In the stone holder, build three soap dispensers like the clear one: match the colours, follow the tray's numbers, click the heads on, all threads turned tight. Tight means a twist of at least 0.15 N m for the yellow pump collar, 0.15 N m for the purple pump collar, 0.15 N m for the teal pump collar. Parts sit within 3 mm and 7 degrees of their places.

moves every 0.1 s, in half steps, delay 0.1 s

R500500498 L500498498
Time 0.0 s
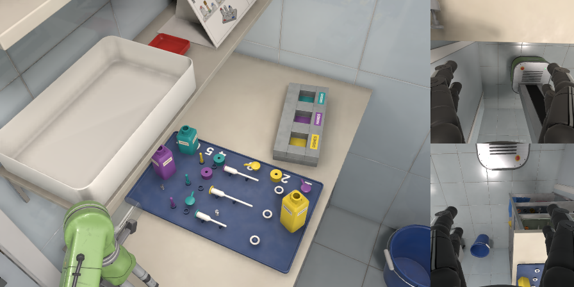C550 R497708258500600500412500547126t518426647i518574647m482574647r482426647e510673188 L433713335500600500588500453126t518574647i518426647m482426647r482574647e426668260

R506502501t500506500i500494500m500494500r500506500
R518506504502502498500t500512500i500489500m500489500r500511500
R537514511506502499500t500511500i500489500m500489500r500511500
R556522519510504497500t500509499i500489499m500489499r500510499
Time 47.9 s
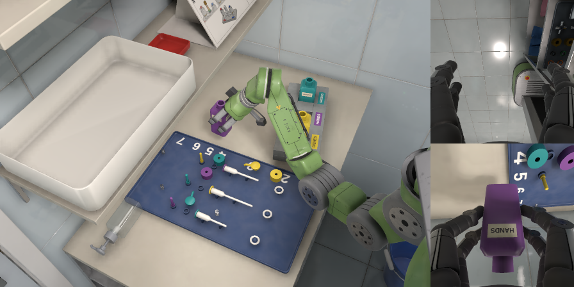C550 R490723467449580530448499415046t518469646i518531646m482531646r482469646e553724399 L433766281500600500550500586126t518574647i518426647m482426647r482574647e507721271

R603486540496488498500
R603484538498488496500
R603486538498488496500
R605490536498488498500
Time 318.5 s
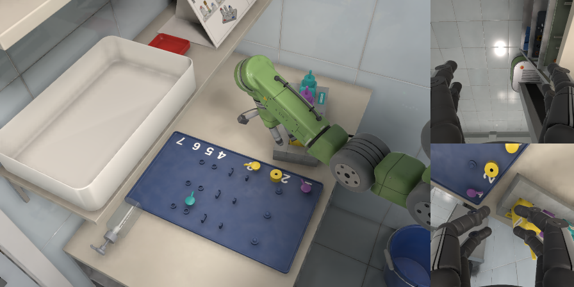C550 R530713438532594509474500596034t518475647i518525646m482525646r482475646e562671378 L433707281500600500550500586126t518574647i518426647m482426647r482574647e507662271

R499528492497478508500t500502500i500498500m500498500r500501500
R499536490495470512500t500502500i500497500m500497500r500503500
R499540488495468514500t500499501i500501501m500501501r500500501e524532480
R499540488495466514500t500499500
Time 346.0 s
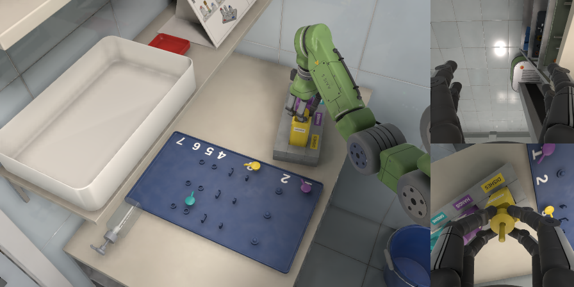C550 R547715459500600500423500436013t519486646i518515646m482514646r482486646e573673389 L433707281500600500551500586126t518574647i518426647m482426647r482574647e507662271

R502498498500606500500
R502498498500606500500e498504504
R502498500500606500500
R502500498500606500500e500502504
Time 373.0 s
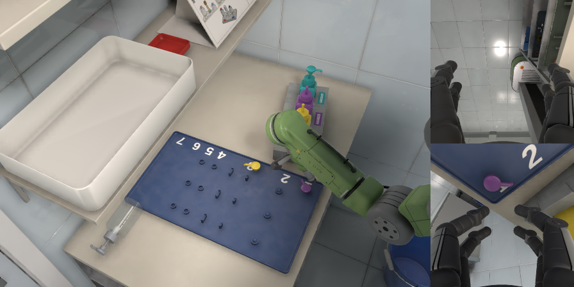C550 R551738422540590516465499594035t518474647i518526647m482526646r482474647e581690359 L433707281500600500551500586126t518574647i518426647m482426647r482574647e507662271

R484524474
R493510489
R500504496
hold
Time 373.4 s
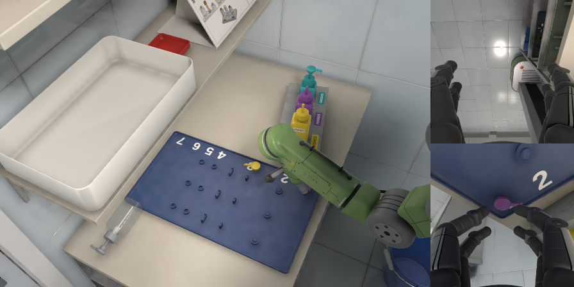C550 R547743417540590515465500594035t518474647i518526647m482526646r482474647e581692358 L433707281500600500551500586126t518574647i518426647m482426647r482574647e507662271

hold
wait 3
R502500502
hold
hold
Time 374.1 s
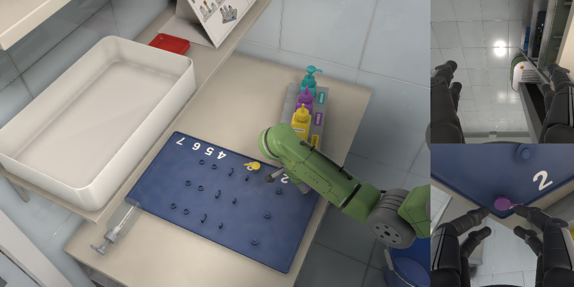C550 R547743417540591515465500594035t518474647i518526647m482526646r482474647e581692358 L433707281500600500551500586126t518574647i518426647m482426647r482574647e507662271

hold
R504504500500504500500
R508510503500508500500
R512522503500508500500
R516530503500506500500
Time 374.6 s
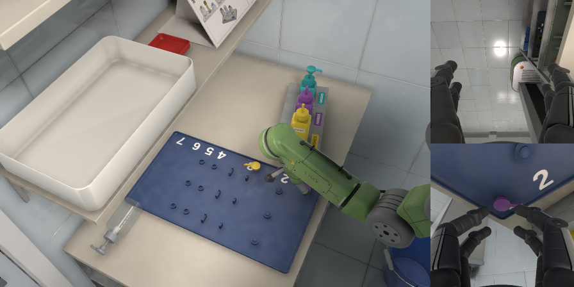C550 R548744418540591513468500595035t518474647i518526647m482526646r482474647e580692358 L433707281500600500551500586126t518574647i518426647m482426647r482574647e507662271

R514528503
R510518503
R506508501
hold
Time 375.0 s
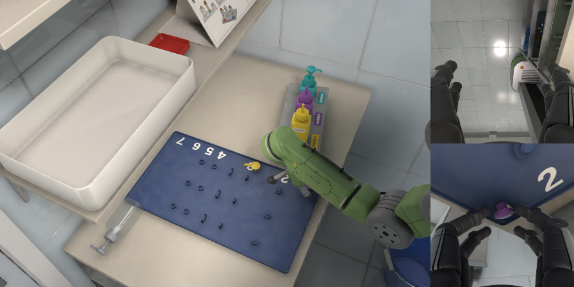C550 R550750419541591512471500596035t518474647i518526647m482526646r482474647e581694358 L433707281500600500551500586126t518574647i518426647m482426647r482574647e507662271

hold
R502500500t500503500i500496500m500498500r500503500
Rt500506500i500494500m500495500r500505500
hold
Rt500506500i500494500m500495500r500505500
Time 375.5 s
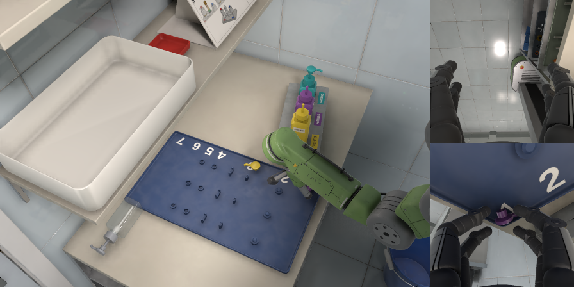C550 R551750419541591512470500596030t518477647i518523647m482524646r482476646e581694358 L433707281500600500551500586126t518574647i518426647m482426647r482574647e507662271

Rt500506500i500494500m500495500r500505500
Rt500506500i500494500m500495500r500505500
Rt500506500i500494500m500495500r500505500
Rt500506500i500494500m500495500r500505500
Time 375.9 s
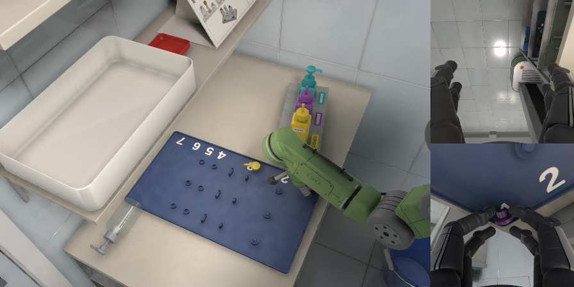C550 R551750419541591512470500596015t518485647i518516647m482518646r482482647e581694358 L433707281500600500551500586126t518574647i518426647m482426647r482574647e507662271

Rt500506500i500494500m500495500r500505500
Rt501506500i500494500m500495500r500505500
Rt501506500i500494500m500495500r500505500
Ri500494500m500495500r500505500
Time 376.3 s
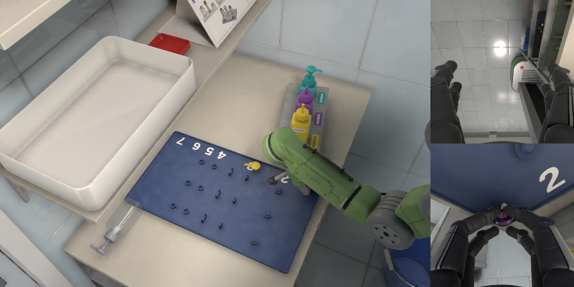C550 R551750419541591512470500596001t518492647i518510647m482513647r482487647e581694358 L433707281500600500551500586126t518574647i518426647m482426647r482574647e507662271

Ri500496499m500495500r500505500
Rm500495500r500505500
Rt500504498i500494497m500498499r500502499
Rt500506497i500490496m500494497r500506497
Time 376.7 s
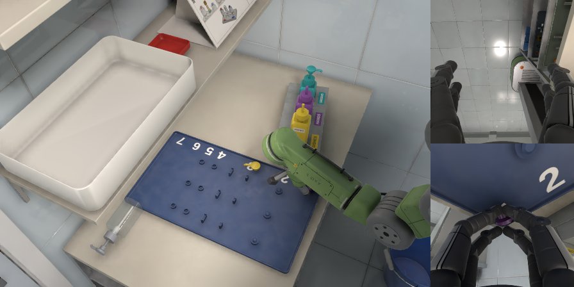C550 R551750419541591512470500596000t519494648i518507648m482507647r482493647e581694358 L433707281500600500551500586126t518574647i518426647m482426647r482574647e507662271

Ri500491496m500495497
Rt500506497i500490496m500494497
hold
Rm500495498
hold
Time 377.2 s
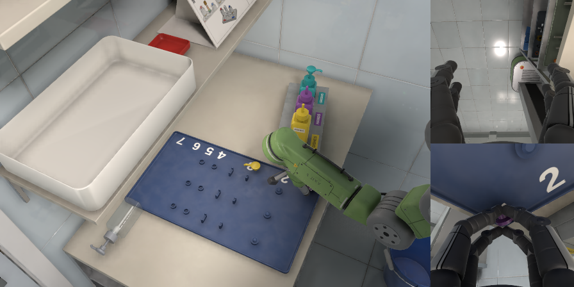C550 R551750419541591512470500596000t519495647i518507647m482506646r482494646e581694358 L433707281500600500551500586126t518574647i518426647m482426647r482574647e507662271

hold
Rt500504498i500493497m500497499r500503499
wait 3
Rt500504498
Ri500494497
Rt500503498
hold
hold
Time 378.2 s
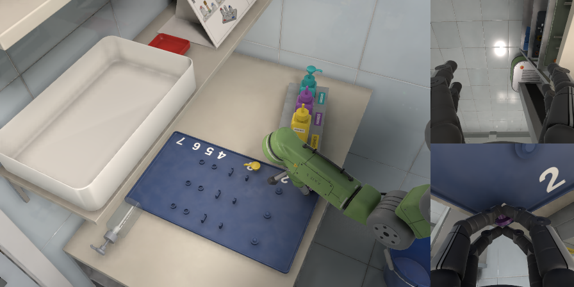C550 R551750419541591512470500596000t519494647i518506647m482506646r482493646e581694358 L433707281500600500551500586126t518574647i518426647m482426647r482574647e507662271

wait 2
Rr500504498
Ri500495497
Rt500503498
Ri500495498
R502498498t500502498i500496498r500503498
R502488498t500496500i500502500m500502500r500498500
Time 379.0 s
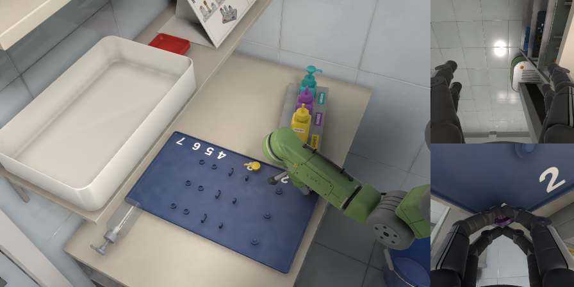C550 R551750419541591512470500596000t519494646i518506646m482507646r482494646e581694358 L433707281500600500551500586126t518574647i518426647m482426647r482574647e507662271

R500478500t500485501i500514501m500512501r500488501
R492466497t500479501i500522501m500519501r500482501
R486456495m500517500r500483500
R486462495r500489500
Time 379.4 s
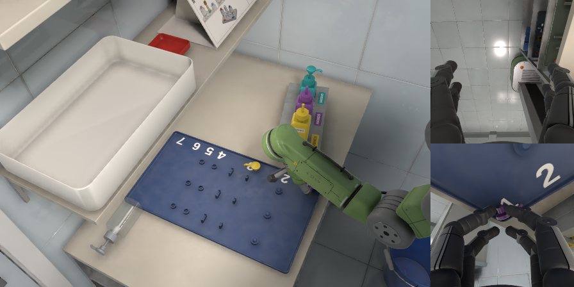C550 R550746419540591513470500595020t519480647i518517647m482516647r482484647e581693358 L433707281500600500551500586126t518574647i518426647m482426647r482574647e507662271

R490474497t500498500i500504500r500495500
R496486498
Rt500501499i500499499
hold
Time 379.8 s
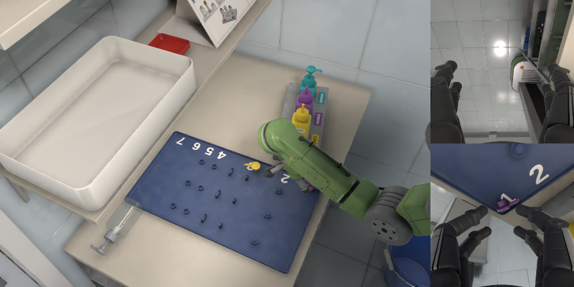C550 R547740418540591513470500595040t519472647i518528647m482526646r482474647e579691359 L433707281500600500551500586126t518574647i518426647m482426647r482574647e507662271

Rt500501500
hold
Rt500501500i500499500
R500500500t500499500i500501500m500502500r500498500
R498500504500492502500
R493500507498482502500m500501500
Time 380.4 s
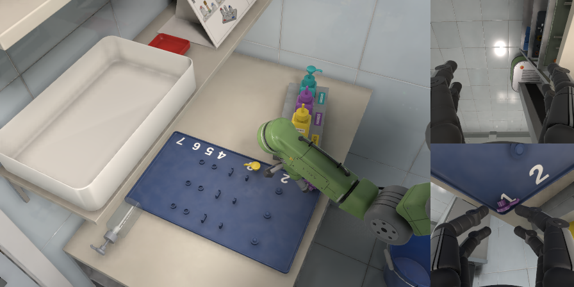C550 R547740418540591513470500595037t519473646i518527646m482527646r482473647e579691359 L433707281500600500551500586126t518574647i518426647m482426647r482574647e507662271

R491500511498472504500
R489500515498466504500
R487500515498464504500
R485502515496464504500
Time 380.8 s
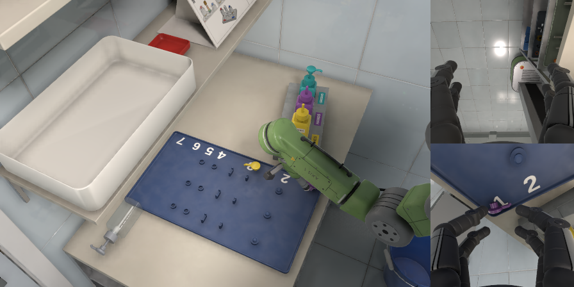C550 R545740421535592519450501587039t519472646i518527646m482528646r482472647e580692358 L433707281500600500551500586126t518574647i518426647m482426647r482574647e507662271

R486500517496464504500
R486500517496462504500
R486502517496462502500
R488500517496464502500
